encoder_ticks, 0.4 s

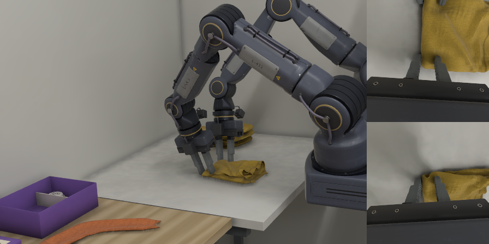R joints -24 57 -20 91 17 42 95, 480 -53 798, -11 22 -97, -99 9 13, 26. L joints -10 58 -3 83 -1 51 -85, 491 58 798, -21 -25 -95, -98 13 18, 26. Torso joints 499. Base. Camera -308 1589 1362, 48 -85 -23, -87 -48 -5
1774,2700,1818,3084,2240,2530,3134,26,1935,2712,2018,2998,2032,2625,1086,26,499,0,0,2048

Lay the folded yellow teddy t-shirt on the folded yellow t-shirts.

1768,2697,1817,3101,2239,2515,3136,17,1935,2710,2018,3009,2031,2618,1084,17,499,0,0,2048
